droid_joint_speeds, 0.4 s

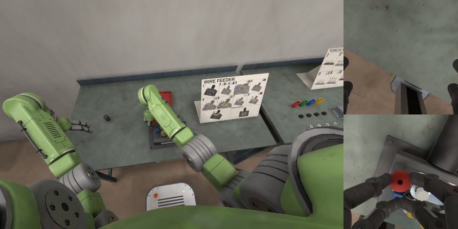R joints -30 -2 65 36 138 122 -125, 489 34 129, 0 0 -100, 39 -92 0, 18, tips 18 -17 145, 18 17 145, -18 4 146, -18 -5 146. L joints 34 -20 83 50 119 149 -156, 418 423 219, 0 0 -100, 49 -87 0, 126, tips 18 74 147, 18 -74 147, -18 -74 147, -18 74 147. Torso joints 848. Base. Head -8 58. Camera 101 -9 830, 52 -8 -85, -14 -99 0

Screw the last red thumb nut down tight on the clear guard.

[-0.04, 0.06, -0.16, 0.14, -0.06, 0.08, 1.02, 0.97, 0.000, 0.000, 0.000, 0.000, 0.000, 0.000, 0.000, 0.000, 0.000, 0.000, 0.000, 0.000, 0.00, 0.00, 0.00, 0.00, 0.00, 0.00, 0.00, 0.00, 0.000, 0.000, 0.000, 0.000, 0.000, 0.000, 0.000, 0.000, 0.000, 0.000, 0.000, 0.000, 0.000, 0.000, 0.000, 0.000, 0.00, 0.00]
